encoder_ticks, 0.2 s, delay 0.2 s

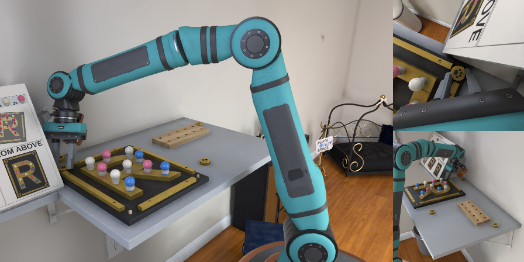R joints -22 15 95 23 74 77, 698 346 35, -18 33 -93, 89 46 0, 33. Camera -68 849 437, 50 -80 -33, -85 -53 1
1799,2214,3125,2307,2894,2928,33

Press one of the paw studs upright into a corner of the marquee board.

1798,2219,3131,2307,2885,2925,23
